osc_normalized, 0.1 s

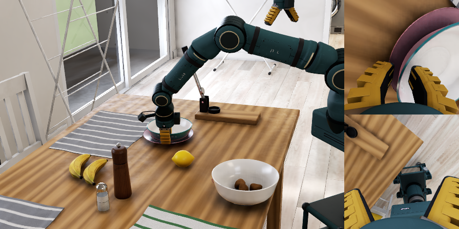R 543 59 403, 0 0 -100, 0 -100 0, 87. L 492 605 44, 26 -15 -96, 83 -48 29, 26. Camera -1008 1230 770, 85 -37 -37, -41 -91 -4

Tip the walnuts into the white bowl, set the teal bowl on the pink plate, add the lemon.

[0.000, 0.000, 0.000, 0.000, 0.000, 0.000, -1.00, -0.021, 0.009, 0.100, 0.000, 0.000, 0.000, 0.45]
